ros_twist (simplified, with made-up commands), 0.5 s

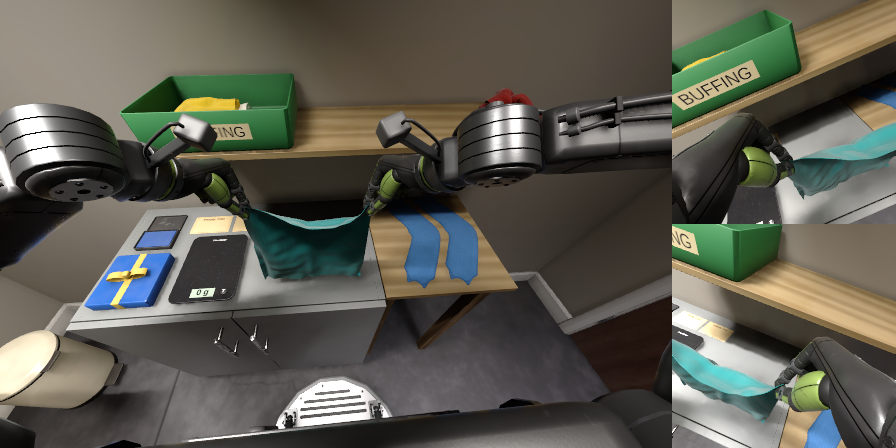R 398 -93 1089, 1 38 -92, 100 0 1, 0, tips 11 41 125, 17 52 126, 6 45 63, -10 43 56, -22 42 51. L 402 135 1095, 2 -32 -95, -100 -1 -2, 0, tips 13 -40 125, 16 -52 126, 6 -45 63, -10 -43 56, -22 -42 51. Base. Camera 101 -6 1379, 67 -5 -74, -8 -100 0

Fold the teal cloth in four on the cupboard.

right_twist: {linear: {x: -0.077, y: -0.004, z: -0.007}, angular: {x: 0.00, y: 0.25, z: 0.01}}
right_gripper: {position: 0.000}
right_thumb: {thumb_x: 0.000, thumb_y: 0.000, thumb_z: 0.000}
right_index: {index_x: 0.000, index_y: 0.000, index_z: 0.000}
right_middle: {middle_x: 0.000, middle_y: 0.000, middle_z: 0.000}
right_ring: {ring_x: 0.000, ring_y: 0.000, ring_z: 0.000}
right_little: {little_x: 0.000, little_y: 0.000, little_z: 0.000}
left_twist: {linear: {x: -0.078, y: 0.003, z: -0.010}, angular: {x: 0.01, y: 0.25, z: 0.00}}
left_gripper: {position: 0.000}
left_thumb: {thumb_x: 0.000, thumb_y: 0.000, thumb_z: 0.000}
left_index: {index_x: 0.000, index_y: 0.000, index_z: 0.000}
left_middle: {middle_x: 0.000, middle_y: 0.000, middle_z: 0.000}
left_ring: {ring_x: 0.000, ring_y: 0.000, ring_z: 0.000}
left_little: {little_x: 0.000, little_y: 0.000, little_z: 0.000}
cmd_vel: {linear: {x: 0.000, y: 0.000}, angular: {z: 0.000}}
